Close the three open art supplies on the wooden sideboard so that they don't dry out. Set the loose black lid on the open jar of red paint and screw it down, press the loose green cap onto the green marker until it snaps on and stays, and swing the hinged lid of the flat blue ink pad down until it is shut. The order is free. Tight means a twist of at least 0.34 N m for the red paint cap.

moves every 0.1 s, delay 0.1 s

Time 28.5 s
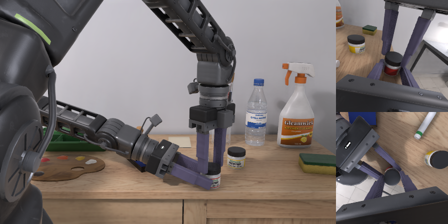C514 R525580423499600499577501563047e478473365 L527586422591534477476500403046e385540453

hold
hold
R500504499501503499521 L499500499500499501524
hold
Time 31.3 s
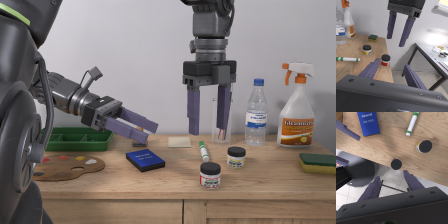C514 R522554417500600500584500554068e471461355 L490558424591535478477500403070e353497441

hold
hold
hold
hold
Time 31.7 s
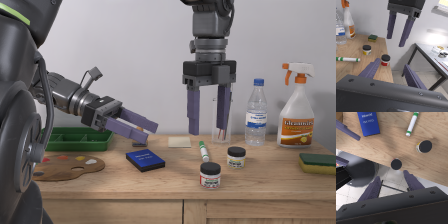C514 R522554417500600500584500554068e471461355 L490558424591534478476500403070e353497441

hold
hold
hold
hold
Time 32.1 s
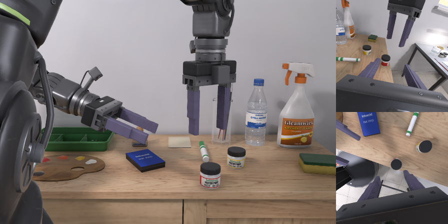C514 R522554417500600500584500554068e471461355 L490558424591534478476500403070e353497441

done
